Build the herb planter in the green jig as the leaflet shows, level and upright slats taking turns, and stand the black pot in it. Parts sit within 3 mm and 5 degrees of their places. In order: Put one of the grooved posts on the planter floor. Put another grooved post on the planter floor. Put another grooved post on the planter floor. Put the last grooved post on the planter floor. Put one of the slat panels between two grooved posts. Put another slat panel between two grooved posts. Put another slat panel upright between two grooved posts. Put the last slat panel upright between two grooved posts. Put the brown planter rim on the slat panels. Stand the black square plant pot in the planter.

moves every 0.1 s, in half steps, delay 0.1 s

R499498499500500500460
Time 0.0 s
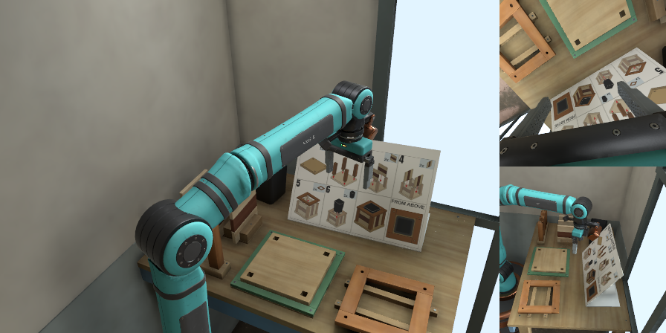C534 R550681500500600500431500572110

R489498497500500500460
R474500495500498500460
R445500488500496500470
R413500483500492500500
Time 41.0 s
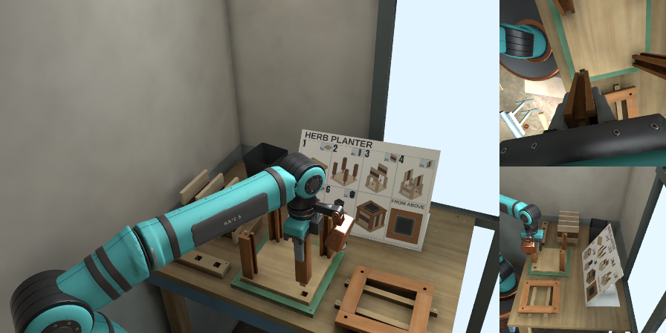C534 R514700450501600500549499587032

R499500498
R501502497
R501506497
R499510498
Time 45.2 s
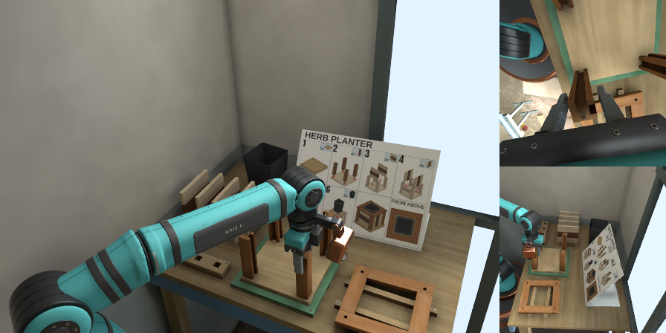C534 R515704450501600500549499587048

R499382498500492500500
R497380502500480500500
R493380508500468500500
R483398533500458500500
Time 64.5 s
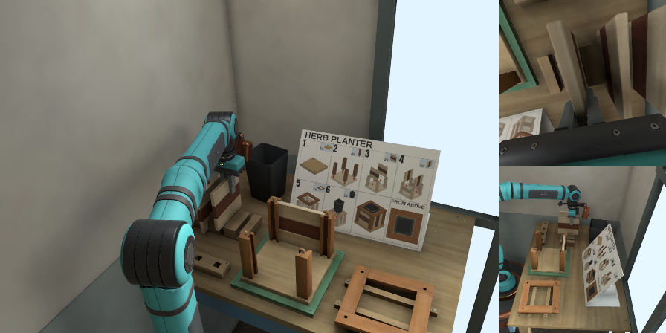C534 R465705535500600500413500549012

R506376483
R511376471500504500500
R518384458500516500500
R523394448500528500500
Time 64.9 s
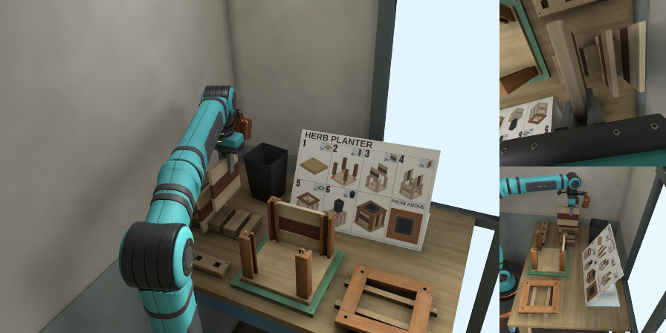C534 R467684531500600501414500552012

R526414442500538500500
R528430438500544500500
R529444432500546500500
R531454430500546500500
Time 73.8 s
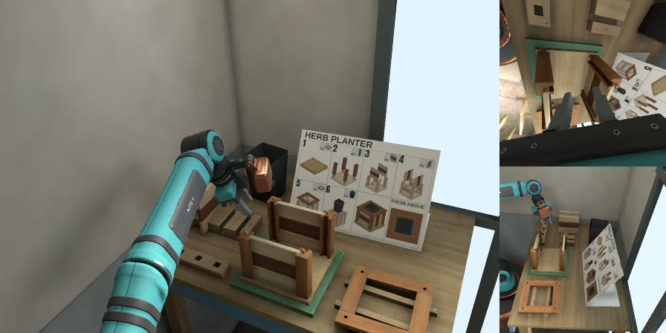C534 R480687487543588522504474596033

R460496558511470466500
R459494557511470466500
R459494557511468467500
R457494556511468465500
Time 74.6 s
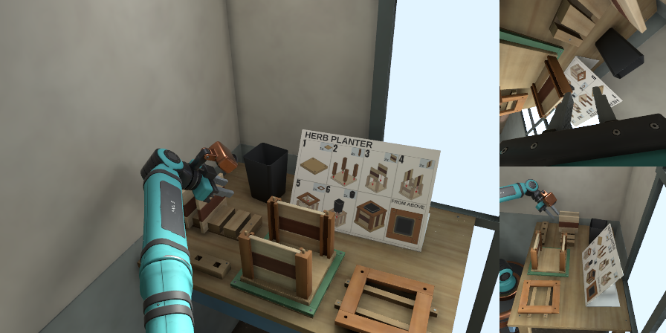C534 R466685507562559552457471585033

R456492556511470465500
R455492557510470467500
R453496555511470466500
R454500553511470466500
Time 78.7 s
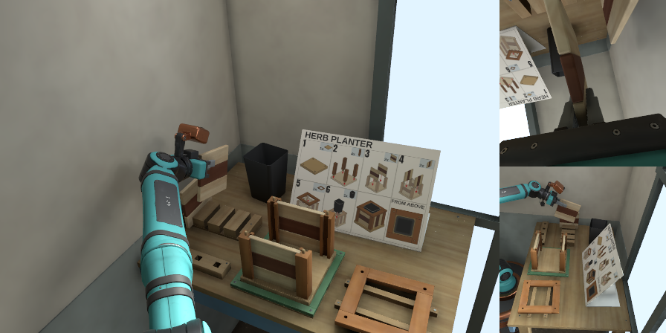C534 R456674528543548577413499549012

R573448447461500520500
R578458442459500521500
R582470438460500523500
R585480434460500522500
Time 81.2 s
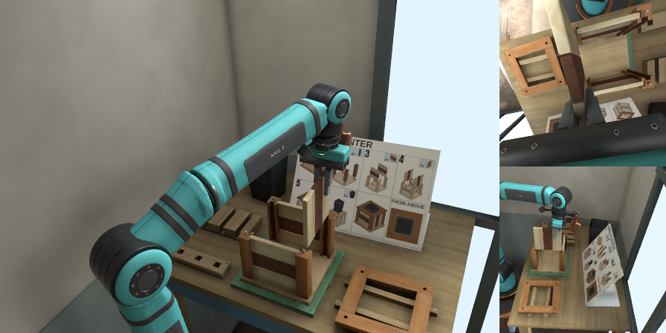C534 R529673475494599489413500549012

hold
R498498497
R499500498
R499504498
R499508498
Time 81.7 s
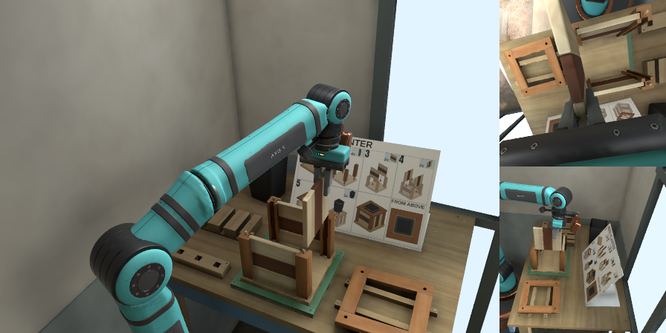C534 R529673476494599489413500549012

R499510498
R498512497
R497512499
R497512499
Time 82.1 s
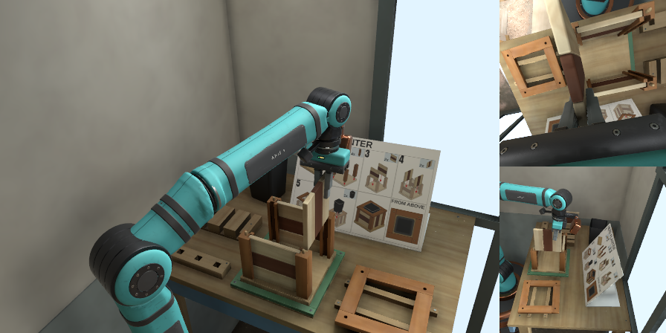C534 R529676475494599489413500549012

R497510499
R499510498
R499508498
hold
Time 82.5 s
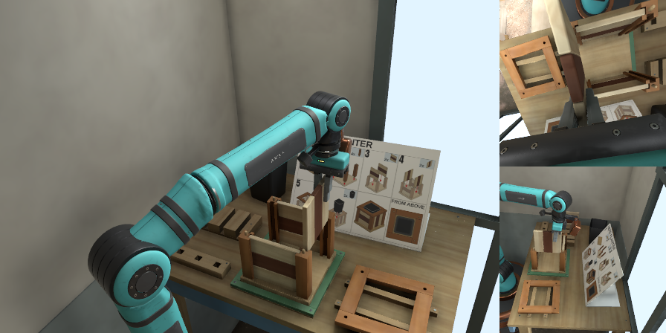C534 R529678475494599489413500549012

hold
hold
R499506498
R499518498
R499542498
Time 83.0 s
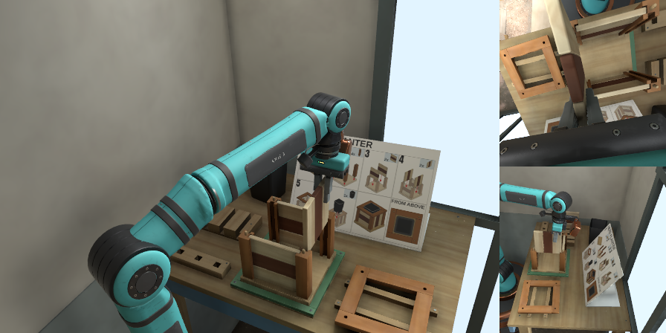C534 R529679475494599489413500549012

R497562499
R497582499
R497590499
R499594498
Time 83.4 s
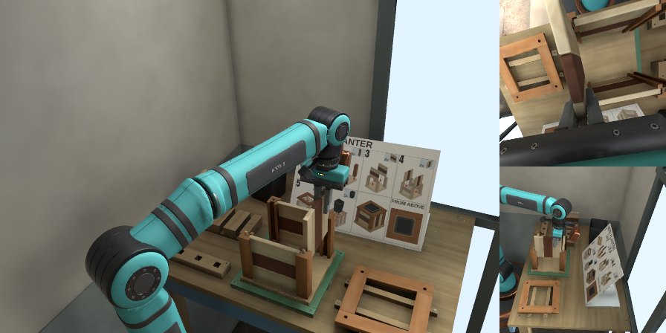C534 R529692476494599489413500549012

R499592498
R499582498
R497564499
R497542499
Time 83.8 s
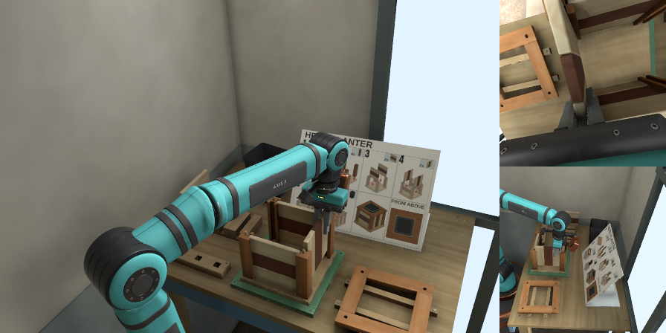C534 R529708476494599489413500549012

R497522499
R499508498
hold
hold
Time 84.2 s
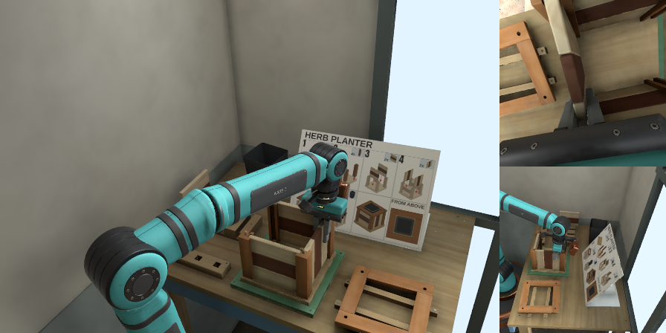C534 R529712476494599489413500549012

R499498498
hold
hold
hold
R499496498500500500500
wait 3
R497498499500500500521
hold
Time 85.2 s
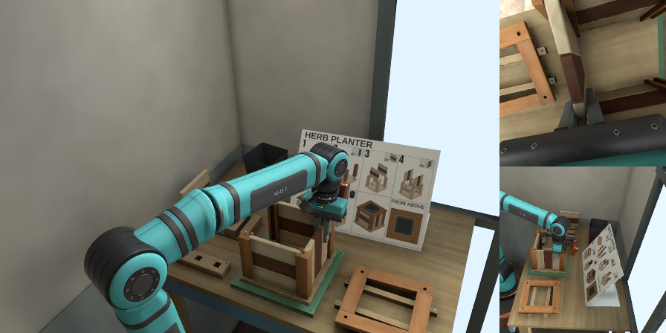C534 R529712475494599489413500549021

hold
hold
R499494498
R499482498
R500462500
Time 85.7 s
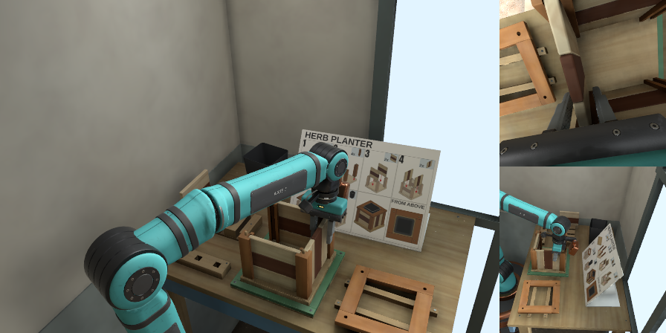C534 R529711475493599489413500549033

R500432500
R497408499502500499500
R489392504503500498500
R476390514509500495500
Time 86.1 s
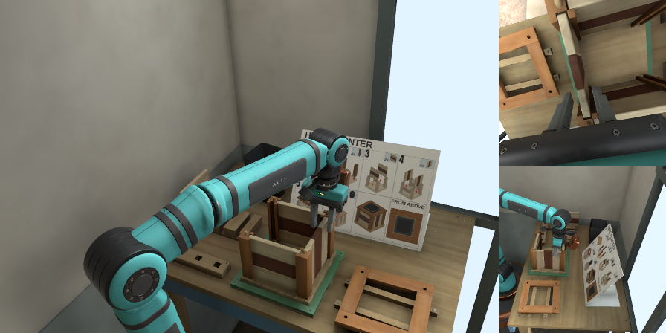C534 R529697476494599490413500549033

R451402532519500489500
R428420547528500484500
R406448562537500479500
R397472569538500479500
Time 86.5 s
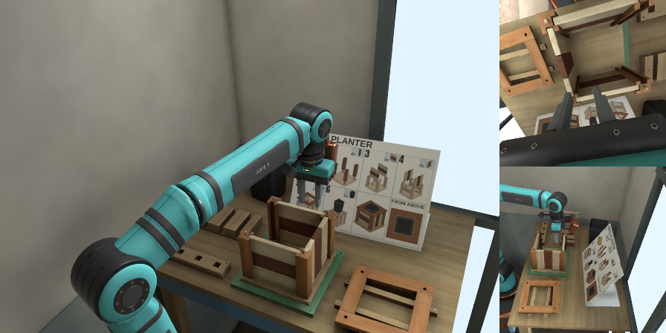C534 R518682483503600504413500549033

R393488571542500477500
R392494569543500478500
R392496570543500478500
R392496570543500478500
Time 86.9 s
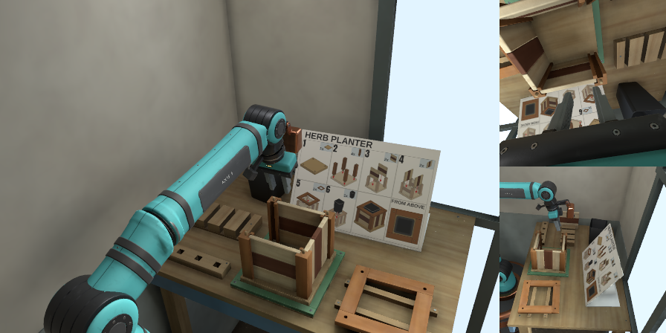C534 R499680496517594528413501549033

R397496570541498479500
R401494565539498480500
R405494563538498481500
R405494560538498481500
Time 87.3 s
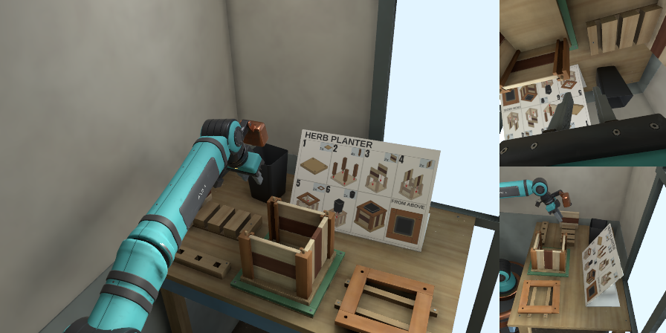C534 R482679508529582549413501549033

R405494560536498482500
R407494559536498482500
R407494559536498482500
R405492560538498481500
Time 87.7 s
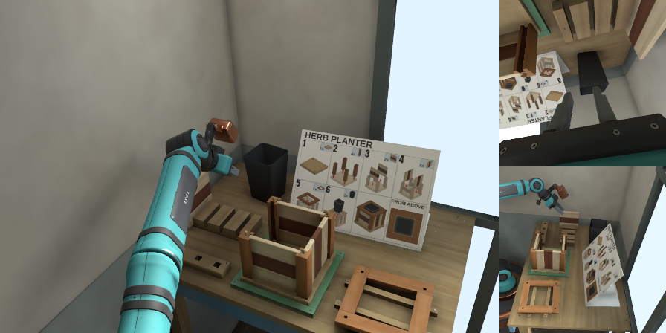C534 R465678519538566565413501549033

R402492562538498481500
R395496566539498480500
R391502567541498479500
R393520563543498478500
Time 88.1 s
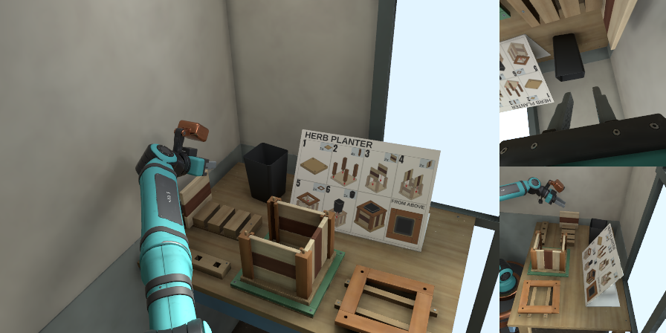C534 R448677530545543578413501549033

R403544555543498478500
R425576543536498479500
R450598529530498483500
R474592515519498489500
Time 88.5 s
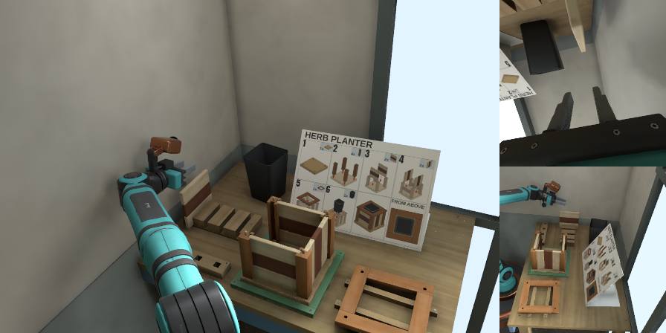C534 R434688538548518586413500549033

R489572504
R496540500
hold
R499502498500500500500
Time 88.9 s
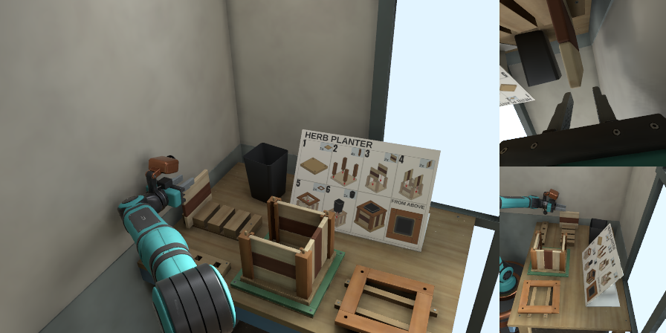C534 R432698539548513587413500549033

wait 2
R500514500
R502534503
R505558509
R506568510
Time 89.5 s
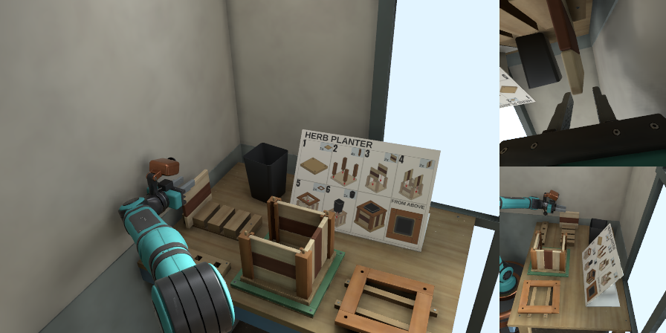C534 R433702540548513587413500549033

R505562509
R505544504
R503522501
hold
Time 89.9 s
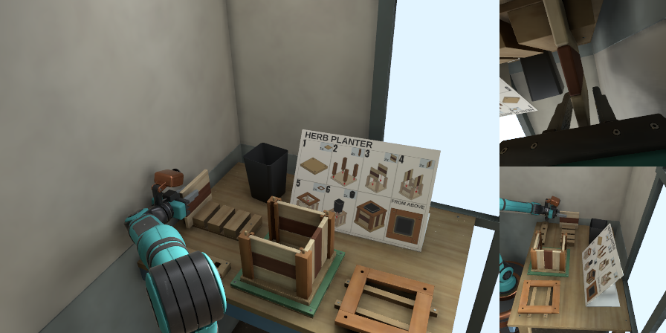C534 R434713542548513587413500549033

hold
R499498498500500500466
hold
hold
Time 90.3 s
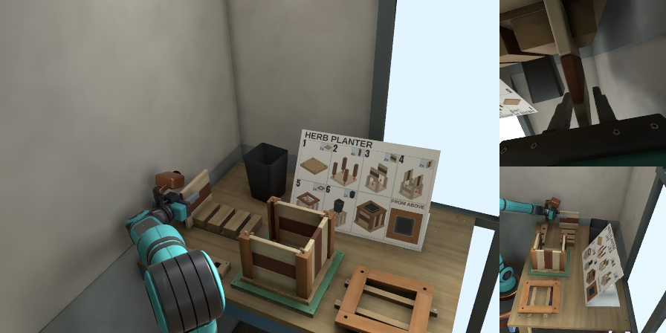C534 R434713542548513587413500549016

hold
R501494497
R501484497
R499468498
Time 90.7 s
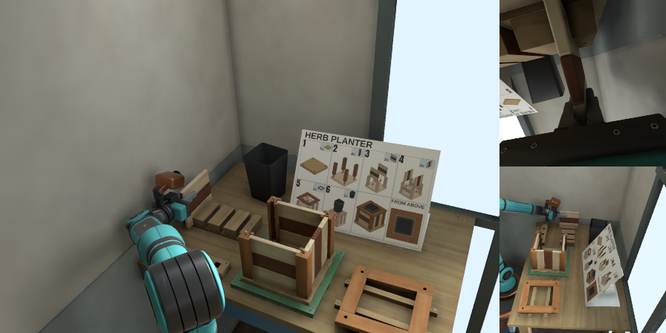C534 R434713542548514587413500549012

R499444498
R498424497500500500500
R502406495493500504500
R505398493484500509500
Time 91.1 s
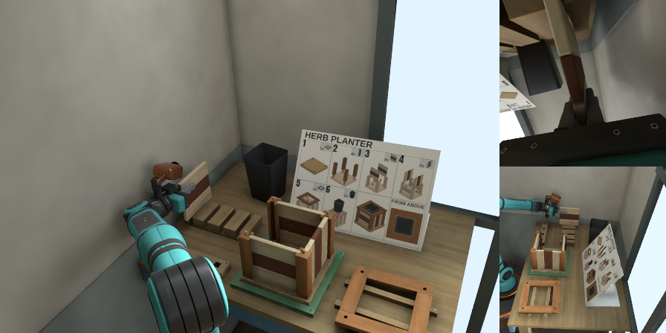C534 R434701542548515586413500549012

R510402490475500516500
R513414486470500519500
R519424480465500520500
R524430477463500521500
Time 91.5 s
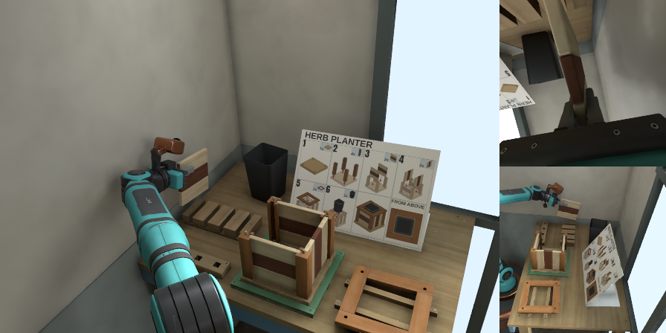C534 R436685540546536581413500549012

R530434472462500522500
R536438466462500522500
R545446461462500522500
R549454456463500521500
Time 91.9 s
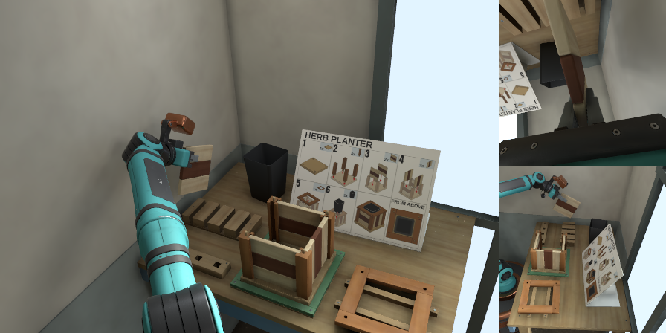C534 R443675534539561569413500549012

R554464454463500520500
R558472452462500521500
R561480450462500521500
R563486449461500520500
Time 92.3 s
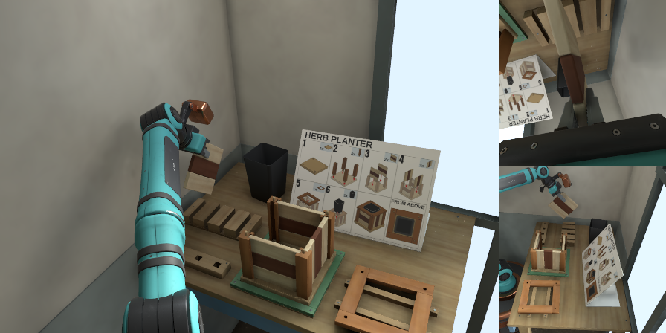C534 R453669526528580553412499548012

R564492446461500520500
R566496446460502519500
R566500446461502521500
R568502445459502520500
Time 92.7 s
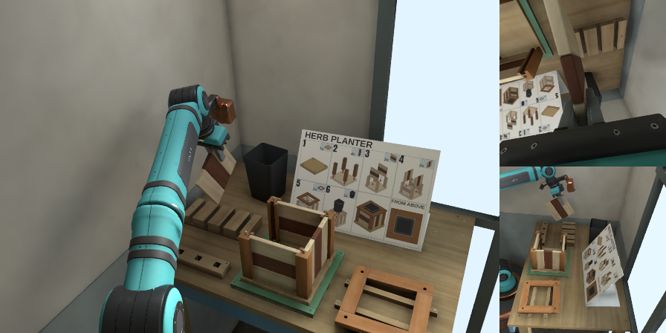C534 R465669517517593532412499548012

R568502445459502520500
R565502444459502520500
R565502444459500521500
R568500442461500520500
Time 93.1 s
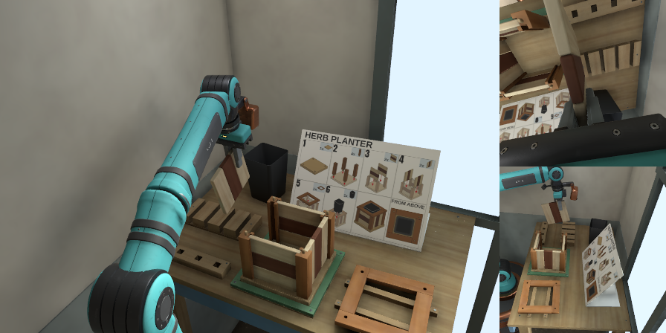C534 R477669507503600508413499548012

R581502439466500517500
R585506439473502513500
R571514450
R543522467
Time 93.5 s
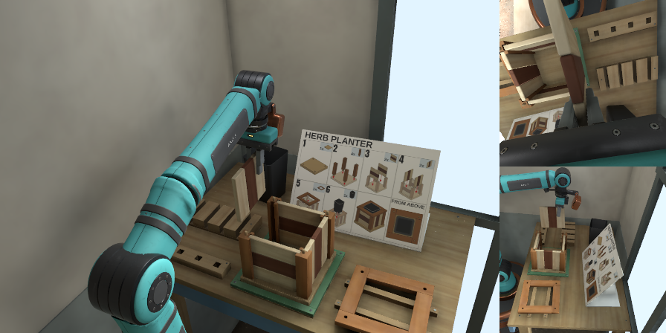C534 R491670497493599491413498549012

R520518482
R507510492497500499500
hold
hold
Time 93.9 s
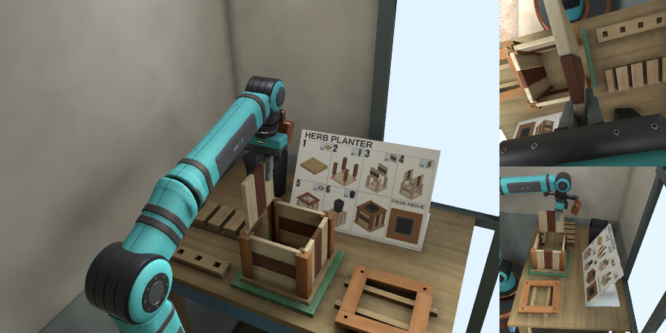C534 R494673495494599490413499549012

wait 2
R499498498497500499500
R498500497
R496506497
R496508497
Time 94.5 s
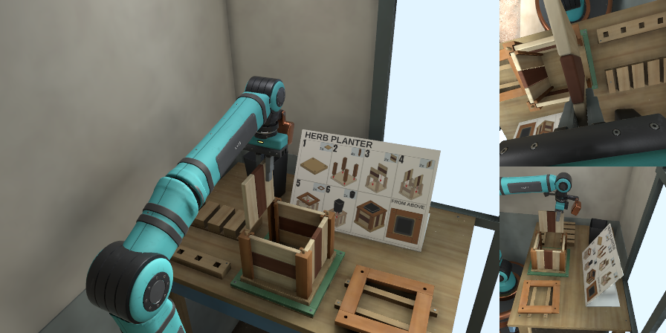C534 R494673495494599489413500549012

R499510498
R499510498
R499512498
R499510498
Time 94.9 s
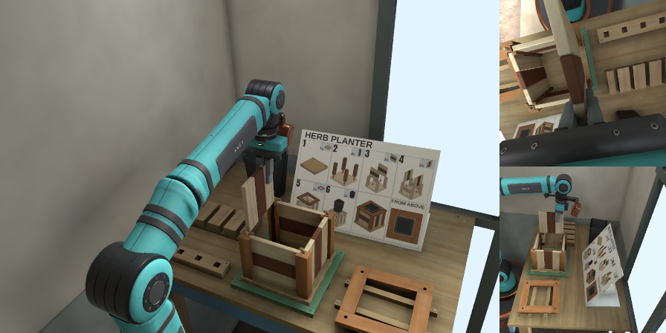C534 R494676495494599489413500549012

R499510498
R499510498
hold
hold
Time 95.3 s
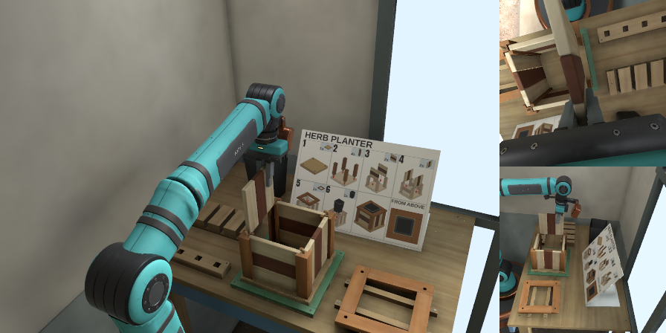C534 R494678495494599489413500549012

hold
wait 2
R499508498
R499520498
R499544498
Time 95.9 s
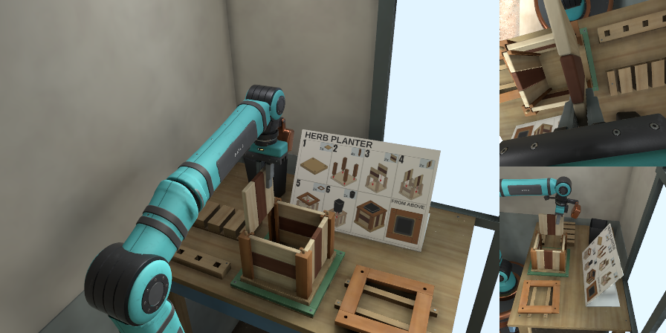C534 R494680495494599489413500549012

R499562498
R499582498499500503500
R499592498
R499596498
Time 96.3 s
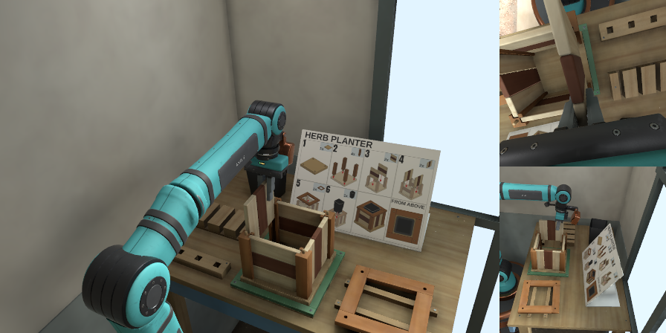C534 R494694495493599488413500549012

R499594498498500501500
R500582500
R500568500
R500544500
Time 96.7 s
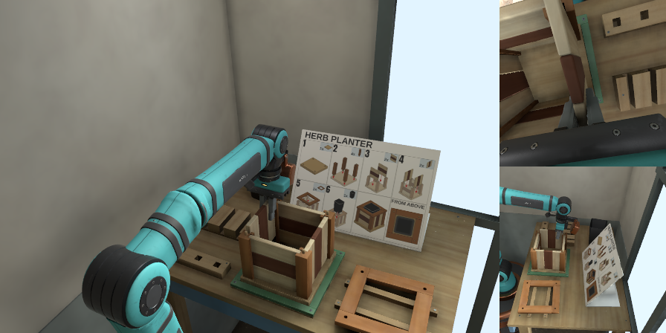C534 R494710496493599487413500549012

R499522498
R499508498
hold
hold
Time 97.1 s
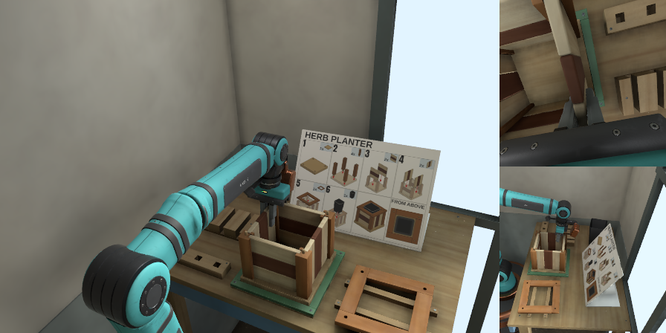C534 R494712496493599488413500549012

R499498498500500500500
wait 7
R499496498500500500521
R499498498
hold
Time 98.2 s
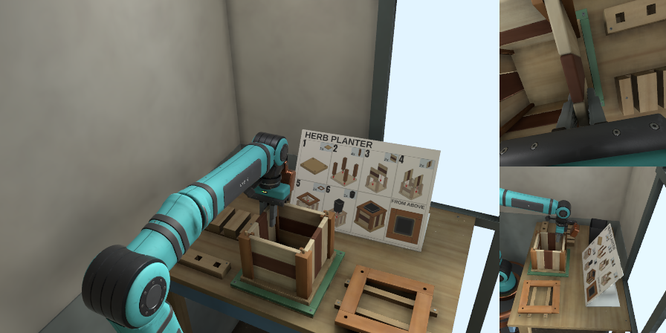C534 R494712496493599488413500549034

hold
hold
R499488498
R499474498
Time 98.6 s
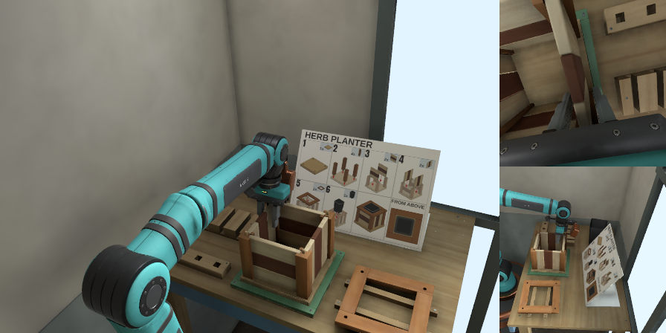C534 R494712496493599488413500549033

R500446500
R499420498
R516412484
R539424460
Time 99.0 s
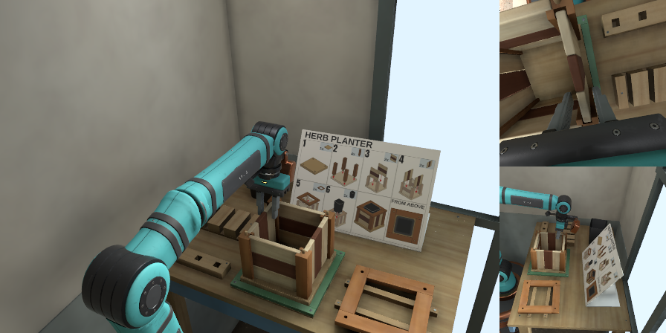C534 R494700495493599488413500549033

R567450435502500499500
R586474420503498498526
R595490411505498497500
R598496409504498495500
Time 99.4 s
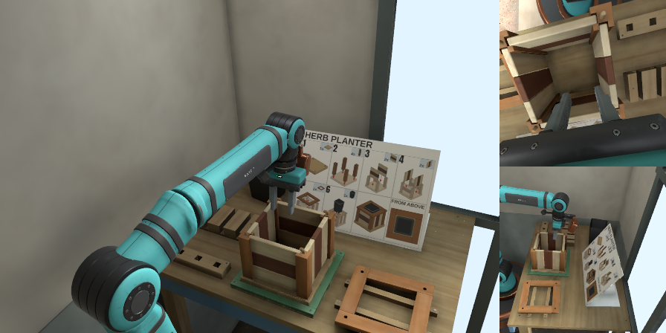C534 R508694483493599491412499548059

R598498408504498495500
R600500407504498495500
R600502407504498495500
R599504406504496495500
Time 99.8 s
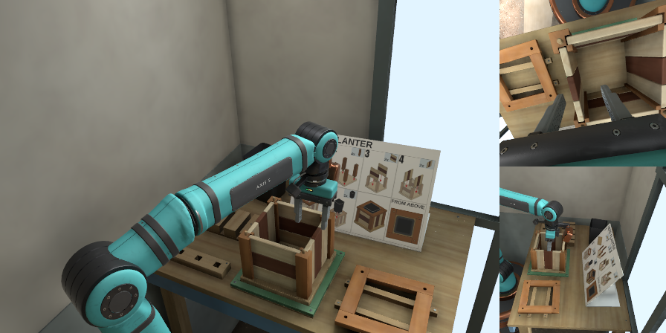C534 R526694466495600494412498547059

R595518411503496494500
R589540417503498494500
R573570433503498494500
R553598450504498495500
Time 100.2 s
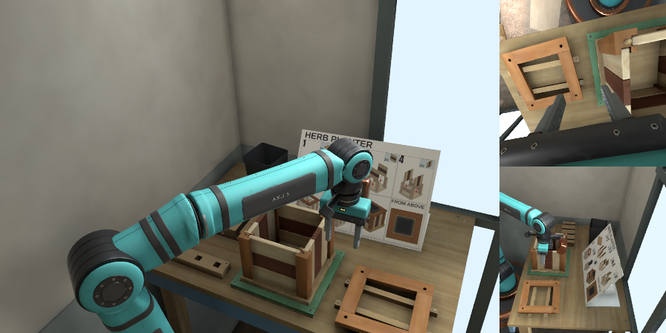C534 R542700452498600498411499546059

R532616470504496495500
R513624486504498495500
R503610496
R498584501
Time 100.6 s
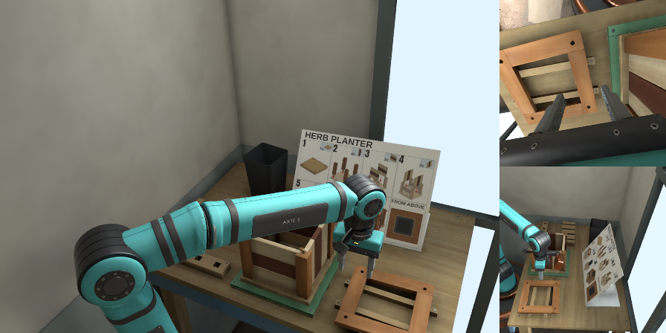C534 R547721448499600500411499545059

R497550499
hold
hold
hold
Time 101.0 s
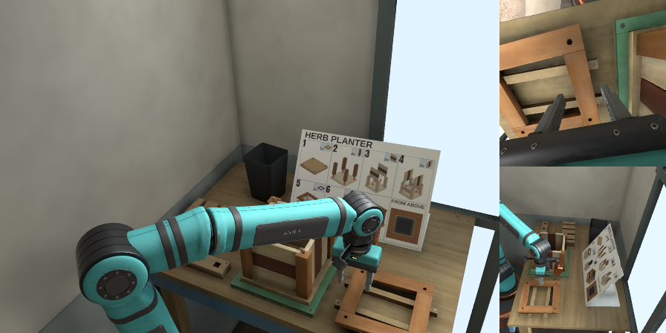C534 R547728448500600500411500545059

hold
R500500500
R500510500
R500524500
R497542499
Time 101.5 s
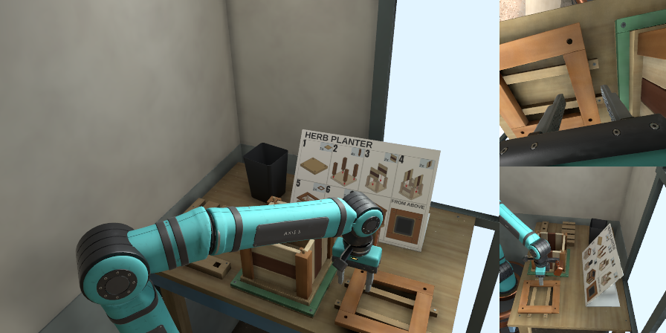C534 R547730448500600500411500545059

R497552499
R497546499
R497532499
R497514499
